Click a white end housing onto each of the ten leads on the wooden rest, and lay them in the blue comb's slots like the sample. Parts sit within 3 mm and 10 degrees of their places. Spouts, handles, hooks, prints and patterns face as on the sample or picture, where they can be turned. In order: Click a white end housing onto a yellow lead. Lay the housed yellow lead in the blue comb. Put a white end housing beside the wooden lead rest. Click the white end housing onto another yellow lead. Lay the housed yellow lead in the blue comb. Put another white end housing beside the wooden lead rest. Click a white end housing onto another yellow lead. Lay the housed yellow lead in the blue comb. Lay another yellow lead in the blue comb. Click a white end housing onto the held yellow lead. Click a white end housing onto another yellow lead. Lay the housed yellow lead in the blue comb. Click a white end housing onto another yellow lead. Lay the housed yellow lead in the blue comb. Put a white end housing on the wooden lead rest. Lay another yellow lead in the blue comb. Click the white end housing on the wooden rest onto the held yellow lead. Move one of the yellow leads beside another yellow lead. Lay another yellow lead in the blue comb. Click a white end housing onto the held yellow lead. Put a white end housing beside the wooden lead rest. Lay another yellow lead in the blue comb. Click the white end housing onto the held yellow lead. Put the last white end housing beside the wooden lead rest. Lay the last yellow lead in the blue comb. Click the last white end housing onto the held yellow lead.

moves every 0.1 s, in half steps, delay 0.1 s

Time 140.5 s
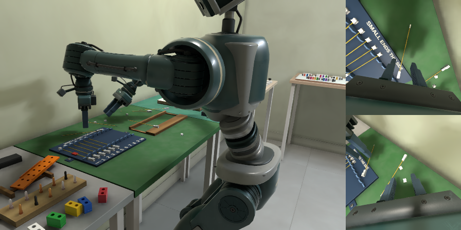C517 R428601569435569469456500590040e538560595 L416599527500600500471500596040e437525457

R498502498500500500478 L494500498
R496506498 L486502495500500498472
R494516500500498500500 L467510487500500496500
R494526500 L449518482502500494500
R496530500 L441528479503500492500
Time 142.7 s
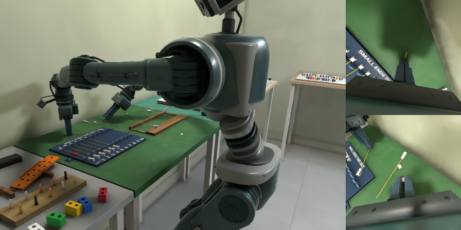C517 R426602568436569468455500589009e537561593 L401606521507600502471500596001e438534460

R508446497500492500500 L502444500500502500500
R515456491500486500500 L508442503500508500500
R529472484500470500500 L526458504500526502500
R542488475500456500500 L544480503498546502500
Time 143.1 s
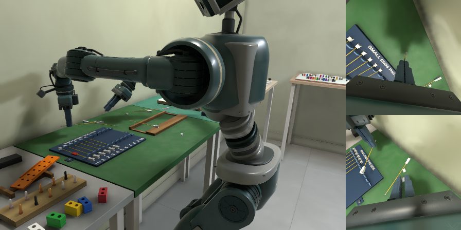C517 R431594566441570458442500581009e538558596 L405596522506600501484500599001e436528457

R552498472500446500500 L566492507498568502500e495480488
R557500468500442500500 L577496510500582502500e497476488
R559500466500440500500 L585498511502590502500
R559502466500440500500 L585498511500592500500
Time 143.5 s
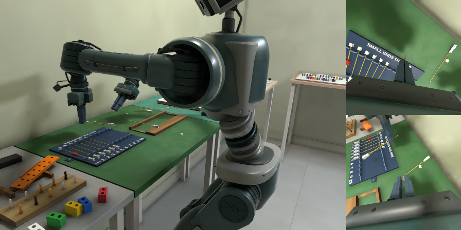C517 R443594559463570438414500551009e538559596 L421595524503600498542500591001e436524454

R557498466500438500500 L587494511500592500500
R559500466500438500500 L587496511502592502500e502488504
R553500464500444500500 L587498511504592500500e503486508
R545502465500454500500 L585498511502590500500
